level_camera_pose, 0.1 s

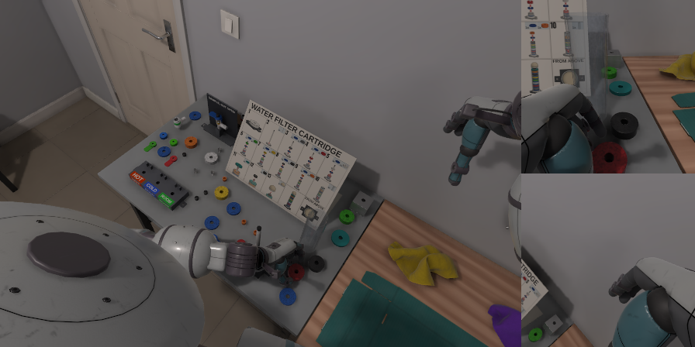R 425 497 437, 0 100 0, 31 0 95, 119, tips 21 -14 152, 30 130 154, 6 130 155. L 160 1033 374, 46 85 -25, -47 0 -88, 39, tips 22 -17 145, 22 -99 146, 9 -54 92. Base. Camera 1063, 4 81 59, 100 -4 0
R606624359500600500531500595119t500500500i500500500m500500500 L540758344546585475453500412039t500500500i500500500m500500500 B500500500

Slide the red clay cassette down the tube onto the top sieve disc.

L540761344546585475453500412039m500500499
